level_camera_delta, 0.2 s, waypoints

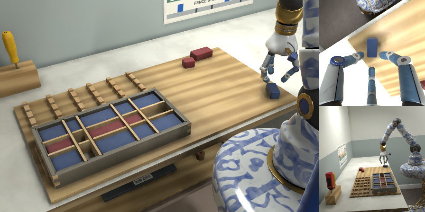R 360 556 895, 0 100 1, -88 0 48, 43, tips 0 -30 147, 26 15 146, -26 15 146. Base. Camera 1427, 0 60 80, 100 0 0

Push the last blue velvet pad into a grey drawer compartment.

R500507500500500500499i500500500m500500500
